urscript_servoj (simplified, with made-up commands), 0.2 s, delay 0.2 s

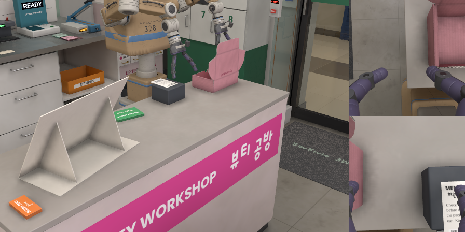R joints 117 25 -112 110 -71 -8 -92, 475 -208 116, 43 -3 -90, -8 -100 -1, 126, tips 0 -74 146, 0 74 147. L joints 124 23 -112 112 -69 3 -92, 442 179 142, 35 -1 -94, -1 -100 1, 52, tips 0 35 146, 0 -34 147. Torso joints 484. Base. Camera 1735 -1714 775, -60 68 -41, 75 66 0
right: servoj([2.0416, 0.4412, -1.9541, 1.9166, -1.2377, -0.1389, -1.6084])
right: rq_move(0)
right: set_thumb([0.000, -0.074, 0.146])
right: set_index([0.000, 0.074, 0.147])
left: servoj([2.1583, 0.3960, -1.9524, 1.9574, -1.2077, 0.0596, -1.6119])
left: rq_move(149)
left: set_thumb([0.000, 0.035, 0.146])
left: set_index([0.000, -0.034, 0.147])
set_torso([0.484])
set_base([0.000, 0.000, 0.0000])

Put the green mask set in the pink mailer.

right: servoj([2.0653, 0.6117, -1.9795, 1.9994, -1.2458, -0.1649, -1.6727])
left: servoj([2.2294, 0.5296, -1.9416, 2.0649, -1.2571, 0.1477, -1.6339])
left: set_thumb([0.000, 0.036, 0.146])
set_base([0.000, 0.000, -0.0001])
